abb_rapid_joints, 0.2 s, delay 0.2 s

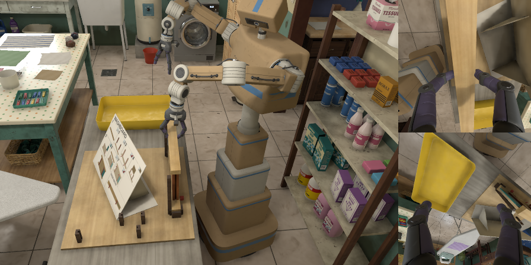R joints 123 44 -104 105 -84 17 46, 423 -299 396, 19 6 -98, -26 97 1, 126, tips 0 -74 146, 0 74 147. L joints 108 7 -121 64 -67 24 -46, 515 172 290, 11 -3 -99, 96 -25 11, 33, tips 0 25 145, 0 -25 146. Torso joints 689. Base. Camera 854 1249 1173, -32 -73 -61, -93 37 4
T_ROB_R: MoveAbsJ [122.8,43.6,-104.2,105.1,-83.9,16.7,46.0], vmax, fine, tool0;
T_ROB_R: g_MoveTo 126.1;
T_ROB_R: Set_thumb [0.0,-74.4,146.1];
T_ROB_R: Set_index [0.0,73.7,146.7];
T_ROB_L: MoveAbsJ [107.8,7.4,-120.6,63.7,-66.6,23.7,-46.1], vmax, fine, tool0;
T_ROB_L: g_MoveTo 33.3;
T_ROB_L: Set_thumb [0.0,25.0,145.4];
T_ROB_L: Set_index [0.0,-24.9,146.0];
Set_torso [689.2];
Set_base [0.0,0.0,0.0];

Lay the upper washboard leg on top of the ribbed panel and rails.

T_ROB_R: Set_index [0.0,73.6,146.8];
T_ROB_L: MoveAbsJ [106.0,9.5,-120.0,67.2,-64.8,19.6,-44.6], vmax, fine, tool0;
T_ROB_L: g_MoveTo 18.3;
T_ROB_L: Set_thumb [0.0,-6.4,132.1];
T_ROB_L: Set_index [0.0,20.7,118.2];
Set_base [0.0,-0.1,0.0];
